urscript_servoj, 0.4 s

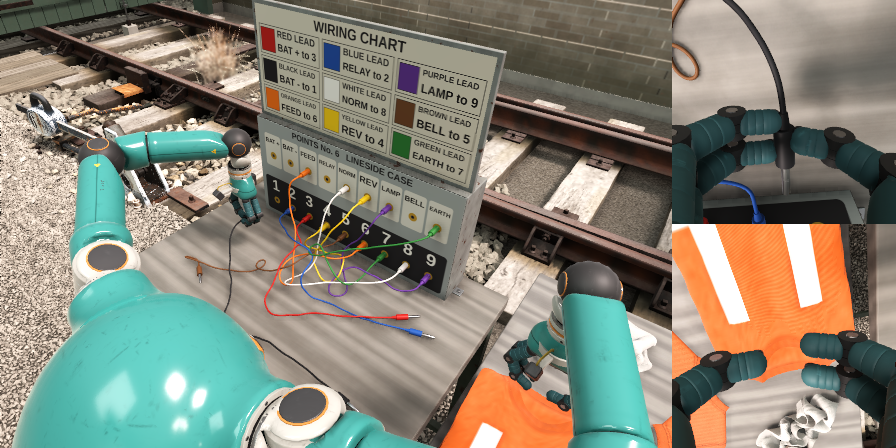R joints 104 112 -67 108 110 -98 -56, 394 -448 1034, 0 0 -100, 18 98 0, 21, tips 0 -20 129, 12 18 131, -12 19 130. L joints 104 87 -80 98 -78 85 114, 504 364 924, -2 0 -100, 17 99 -1, 5, tips 0 12 128, 12 -9 130, -12 -11 131. Torso joints 413. Base. Camera -148 -446 1705, 63 48 -62, 62 -79 1
servoj([1.8100, 1.9506, -1.1657, 1.8872, 1.9283, -1.7182, -0.9727]) # right
rq_move(212) # right
set_thumb([0.000, -0.020, 0.129]) # right
set_index([0.012, 0.018, 0.131]) # right
set_middle([-0.012, 0.019, 0.130]) # right
servoj([1.8223, 1.5260, -1.3964, 1.7062, -1.3611, 1.4883, 1.9846]) # left
rq_move(245) # left
set_thumb([0.000, 0.012, 0.128]) # left
set_index([0.012, -0.009, 0.130]) # left
set_middle([-0.012, -0.011, 0.131]) # left
set_torso([0.413])
set_base([0.000, 0.000, 0.0000])

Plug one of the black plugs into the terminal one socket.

servoj([1.8101, 1.9518, -1.1658, 1.8882, 1.9288, -1.7181, -0.9728]) # right
set_thumb([0.000, -0.020, 0.130]) # right
set_index([0.012, 0.019, 0.131]) # right
set_middle([-0.012, 0.019, 0.131]) # right
servoj([1.7873, 1.3439, -1.4069, 1.3489, -1.3947, 1.4727, 1.9609]) # left
rq_move(255) # left
set_thumb([0.000, -0.011, 0.111]) # left
set_index([0.012, 0.011, 0.117]) # left
set_middle([-0.012, 0.011, 0.116]) # left
set_base([0.000, 0.000, -0.0001])
